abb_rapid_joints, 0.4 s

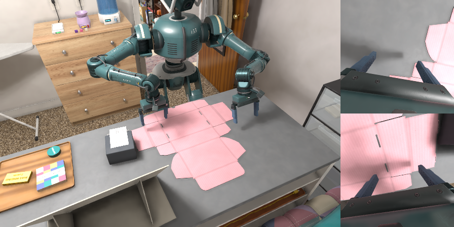R joints 87 54 -90 105 86 -89 42, 456 -248 55, 2 -2 -100, 17 -98 2, 110. L joints 69 33 -63 90 55 -93 57, 574 180 62, 34 5 -94, 15 -99 0, 110. Torso joints 355. Base. Camera 1260 -352 805, -73 17 -66, 25 97 -3
T_ROB_R: MoveAbsJ [87.3,53.6,-89.5,105.1,86.5,-89.0,41.6], vmax, fine, tool0;
T_ROB_R: g_MoveTo 110.0;
T_ROB_L: MoveAbsJ [68.7,33.2,-63.4,90.4,54.6,-93.4,56.6], vmax, fine, tool0;
T_ROB_L: g_MoveTo 110.0;
Set_torso [354.6];
Set_base [0.0,0.0,0.0];

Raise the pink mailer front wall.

T_ROB_R: MoveAbsJ [87.4,54.1,-89.0,104.8,88.2,-89.8,41.7], vmax, fine, tool0;
T_ROB_L: MoveAbsJ [68.7,33.2,-63.3,90.4,54.6,-93.4,56.6], vmax, fine, tool0;
Set_base [-0.2,-0.1,0.0];
